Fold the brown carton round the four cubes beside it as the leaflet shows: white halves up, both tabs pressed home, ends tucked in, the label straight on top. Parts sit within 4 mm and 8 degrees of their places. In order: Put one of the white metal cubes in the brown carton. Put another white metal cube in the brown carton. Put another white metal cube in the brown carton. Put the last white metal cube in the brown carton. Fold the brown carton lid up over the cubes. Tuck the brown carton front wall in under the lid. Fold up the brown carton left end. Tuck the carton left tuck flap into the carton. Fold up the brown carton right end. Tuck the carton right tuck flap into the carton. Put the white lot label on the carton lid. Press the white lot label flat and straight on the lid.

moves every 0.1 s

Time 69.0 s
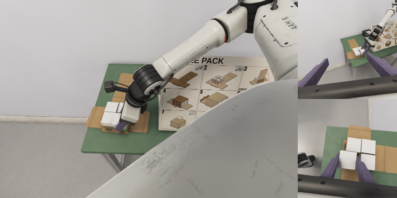C552 R471625318458591504510500600050e562532340 L410541254527552581596494472128e395566154 E464552

R498515500
R499509500
R499505501
hold
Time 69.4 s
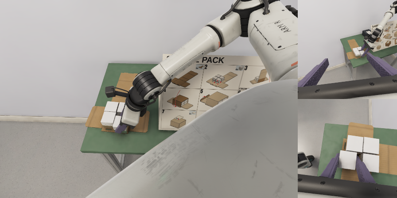C552 R470631318458591504510500600050e560534341 L410541254527552581596493472128e394565154 E464552

hold
hold
R500500500500500500510
R500500500500500500506
hold
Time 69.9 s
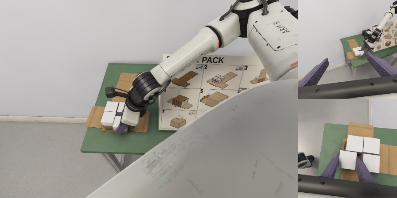C552 R470631318458591504510500600050e560534341 L410541254527552581596493472128e394565154 E464552

hold
hold
hold
R501497500
R501491500
